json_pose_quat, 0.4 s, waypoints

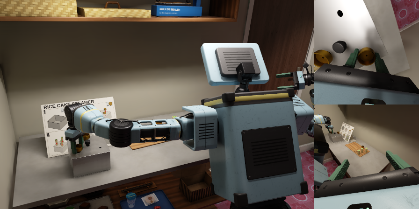R 277 -347 1236, 59 77 -25, 80 -50 34, 110. L 307 772 933, -1 0 -100, -81 59 1, 46. Base. Camera -856 716 1642, 88 -27 -38, -28 -96 4
{"right": {"position": [0.277, -0.347, 1.236], "rotation": [0.167, -0.634, -0.472, -0.589], "gripper": 0.110}, "left": {"position": [0.307, 0.772, 0.933], "rotation": [0.004, 0.455, -0.890, -0.002], "gripper": 0.046}, "base": [0.000, 0.000, 0.000]}

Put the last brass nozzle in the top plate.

{"right": {"position": [0.278, -0.347, 1.236], "rotation": [0.167, -0.635, -0.472, -0.589]}, "left": {"position": [0.308, 0.772, 0.934], "rotation": [0.007, 0.453, -0.892, -0.003], "gripper": 0.059}}
